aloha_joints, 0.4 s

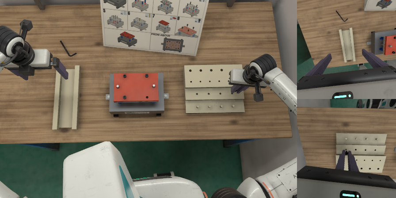R joints 99 73 -114 97 -89 75 -144, 434 -438 83, 0 0 -100, 22 97 0, 12. L joints 102 45 -92 84 -82 97 34, 521 269 238, 0 0 -100, -10 -100 0, 128. Torso joints 384. Base. Camera 178 -46 1104, 25 -3 -97, -12 -99 1
[1.778, 0.777, -1.604, 1.468, -1.436, 1.696, 0.601, 1.00, 1.735, 1.271, -1.983, 1.685, -1.554, 1.313, -2.513, 0.09, 0.384, 0.000, 0.000, 0.000]

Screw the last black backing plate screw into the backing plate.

[1.779, 0.777, -1.604, 1.468, -1.436, 1.697, 0.601, 1.00, 1.857, 1.199, -1.973, 1.824, -1.503, 1.415, -2.540, 0.07, 0.383, 0.000, 0.000, 0.000]
